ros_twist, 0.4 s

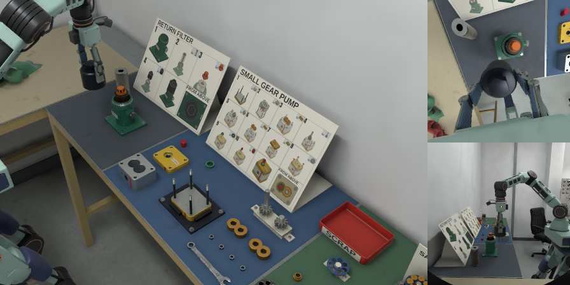R 512 114 217, 0 1 -100, 2 -100 -1, 81. Base. Camera -114 -1197 1080, 51 56 -65, 74 -67 0

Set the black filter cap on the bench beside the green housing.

twist: {linear: {x: -0.072, y: 0.074, z: -0.089}, angular: {x: 0.01, y: 0.00, z: -0.69}}
gripper: {position: 0.072}
cmd_vel: {linear: {x: 0.000, y: 0.000}, angular: {z: 0.000}}
